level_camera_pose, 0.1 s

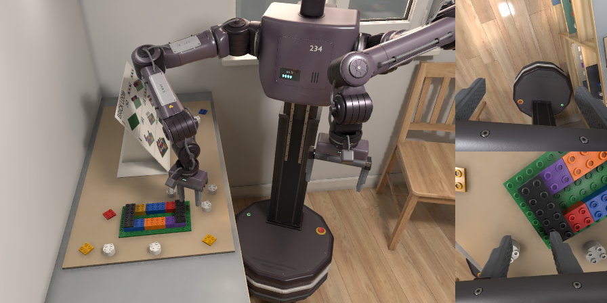R -117 856 833, 0 100 0, -93 0 36, 46. L 260 617 665, 0 100 0, -96 0 29, 110. Base. Camera 1730, 0 62 78, 100 0 0
R471714458500600500407500536046 L565654416500600500404500529110 B500500500

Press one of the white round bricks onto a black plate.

R474714459500600500413500550046
